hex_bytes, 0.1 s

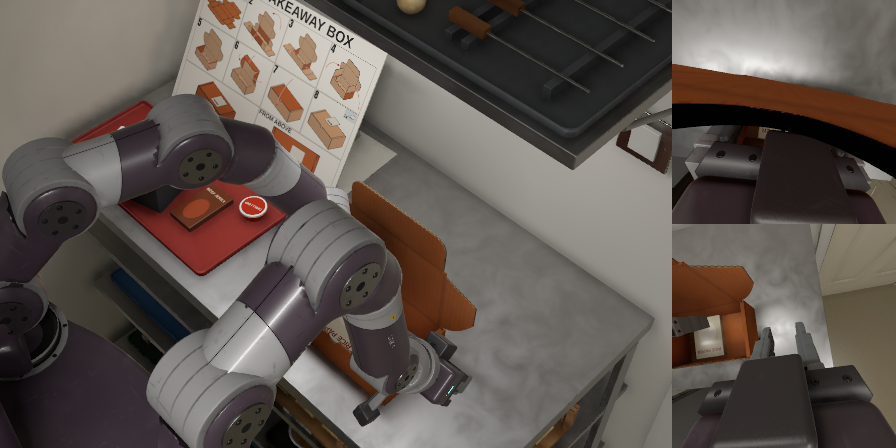R 151 1152 745, 44 79 43, 70 0 -71, 33. L 33 1230 959, 22 95 21, 70 -1 -71, 94. Base. Camera 1311, 0 75 66, 100 0 0

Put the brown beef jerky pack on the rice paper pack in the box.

800800800800800800A6B7D570C7C07FF7DC802085800800800
